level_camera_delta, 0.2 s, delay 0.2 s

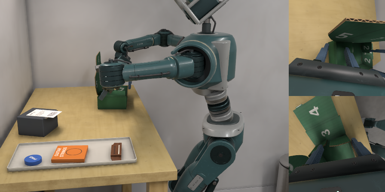R -125 451 1768, -3 100 2, 99 4 -14, 86. L -190 433 1551, -48 76 44, 24 -38 90, 48. Base. Camera 512, 0 27 96, 100 0 0

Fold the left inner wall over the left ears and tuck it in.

R501506501500500496501 L507517511481486507499 B500500500
